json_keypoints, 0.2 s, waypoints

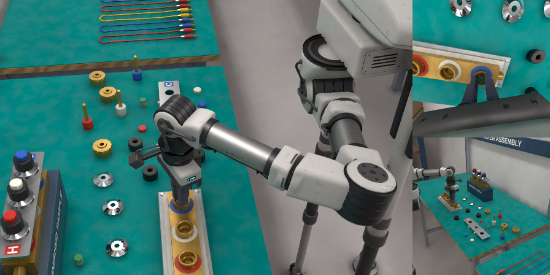R 606 116 74, -1 0 -100, 27 -96 0, 17. Base. Camera 747 893 959, -18 -72 -67, -97 25 0
{"arm": {"points": [606.9, 116.6, 194.1, 601.3, 134.2, 74.1, 611.1, 98.6, 74.1]}, "base": [0.0, 0.0, 0.000]}

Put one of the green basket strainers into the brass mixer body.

{"arm": {"points": [607.4, 116.5, 194.1, 600.1, 141.3, 74.0, 614.0, 91.2, 74.1]}, "base": [-0.1, 0.2, 0.000]}
